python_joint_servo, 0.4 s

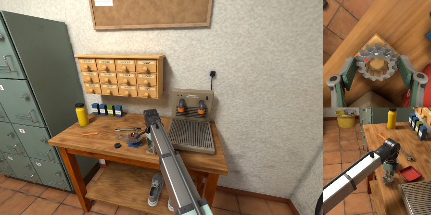R joints -32 104 161 158 0 -104 -103, 693 398 29, 0 0 -100, 70 71 0, 66. Torso joints 461. Base. Camera 45 190 606, 89 20 -41, 22 -98 0
arm.servo_j([-0.555, 1.811, 0.161, 0.158, 0.000, -1.812, -1.806])
arm.gripper.move(0.066)
torso.move(0.461)
base.move(0.000, 0.000, 0.000)

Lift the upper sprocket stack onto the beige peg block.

arm.servo_j([-0.555, 1.804, 0.160, 0.157, 0.000, -1.806, -1.806])
arm.gripper.move(0.086)
